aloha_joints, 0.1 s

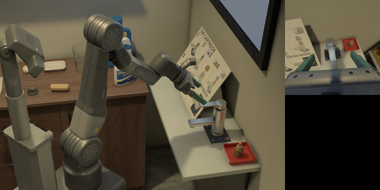R joints 8 24 107 -73 29 -79, 574 -192 1096, 49 -53 -69, -73 -68 0, 110. Torso joints 488. Base. Camera -775 -910 2183, 65 49 -59, 61 -79 1
[0.133, 0.426, 1.874, -1.281, 0.503, -1.379, 1.00, 0.488, 0.000, 0.000, 0.000]

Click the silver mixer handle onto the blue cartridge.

[0.071, 0.339, 1.926, -1.202, 0.561, -1.421, 1.00, 0.488, 0.000, 0.000, 0.000]
